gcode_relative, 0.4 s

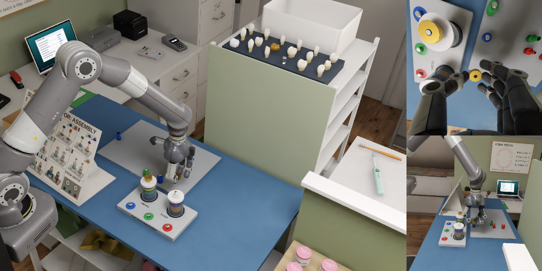R 562 -275 105, 1 1 -100, 100 9 1, 26, tips 0 -23 175, 30 20 177, 0 26 179, -30 20 177. Base. Camera -502 -842 1274, 71 31 -63, 44 -90 4

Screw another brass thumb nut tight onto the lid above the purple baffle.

G91 G1 X-37.2 Y-18.2 Z35.3 A0.7 B-1.0 C30.5 S11.1
